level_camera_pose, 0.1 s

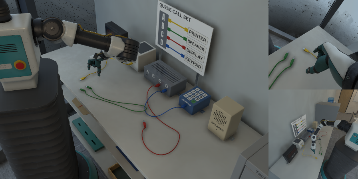R -244 1038 1378, -16 98 -11, -76 -5 65, 49, tips 15 4 126, 14 92 127, 6 44 74, -10 40 66, -21 39 60. Base. Camera 1119, 0 65 76, 100 0 0
R439759594484598489424495565049t500500500i500500500m500500500r500500500l500500500 B500500500

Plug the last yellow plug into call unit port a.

R439759594484598489424495565072t501483496i501513497
